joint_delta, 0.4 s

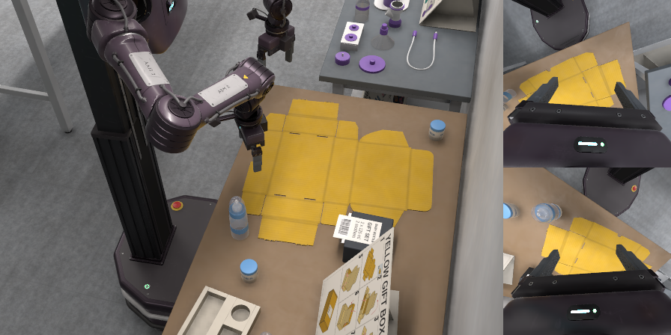R joints 72 50 -101 118 -70 -17 125, 339 -160 217, -5 8 -100, -50 86 9, 110. L joints 73 56 -102 119 -68 -17 119, 340 191 213, -4 -8 -100, 49 86 -9, 110. Torso joints 944. Base. Camera 662 -1289 1456, -18 64 -74, 98 21 -6

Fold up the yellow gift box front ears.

R493502506501501495547500 L495500507502494498553480 B500500500
